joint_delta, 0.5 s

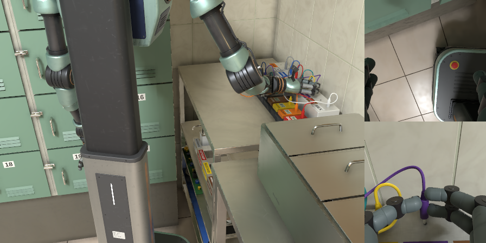R joints -10 31 74 117 59 22, 416 -677 1003, 37 -92 -12, -93 -38 2, 4, tips 0 -13 129, 12 7 130, -12 9 131. L joints -6 2 32 -1 -18 91, 217 263 607, 15 3 -99, 0 -100 -3, 126, tips 0 75 145, 12 -74 147, -12 -74 147. Torso joints 907. Base. Camera -1073 -463 1641, 85 20 -49, 22 -98 -3

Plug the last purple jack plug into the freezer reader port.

R511490473481490517496t500509495i500494497m500493496 L499499502497498502500 B500500500
